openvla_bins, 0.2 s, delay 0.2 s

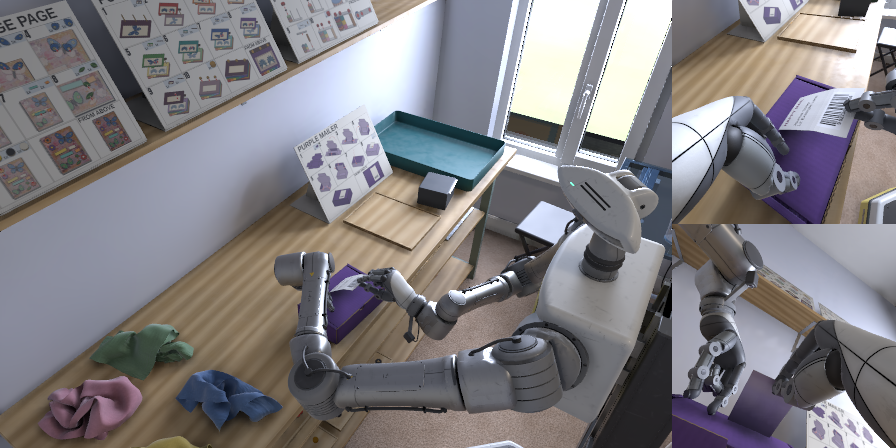R 74 163 1465, -81 -6 59, -23 -88 -41, 0, tips 18 46 133, 18 56 135, 7 48 68, -11 47 60. L -18 220 1474, 46 78 42, 15 40 -91, 15, tips 15 -28 135, 17 -71 135, 7 -47 80, -11 -44 71. Base. Camera 1172, -1 -78 -62

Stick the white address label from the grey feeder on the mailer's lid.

123 126 133 128 128 128 0 128 128 128 128 128 128 128 128 128 128 128 128 128 128 128 128 128 128 55 128 128 128 127 127 128 128 128 128 128 128 128 128 128 128
